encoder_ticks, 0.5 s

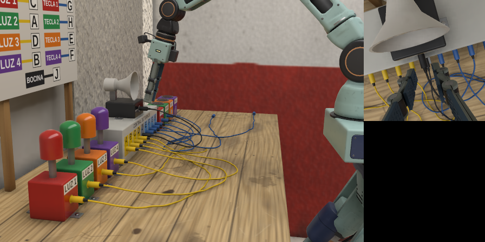R joints 30 38 15 81 -7 47 -11, 634 -205 981, 25 -1 -97, -8 -100 -1, 30. Torso joints 350. Base. Camera 348 1149 1205, 13 -97 -22, -99 -14 1
2395,2484,2218,2972,1971,2587,1923,30,350,0,0,2048

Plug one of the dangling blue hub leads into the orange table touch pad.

2337,2360,2130,3143,1974,2528,2163,30,350,0,0,2048
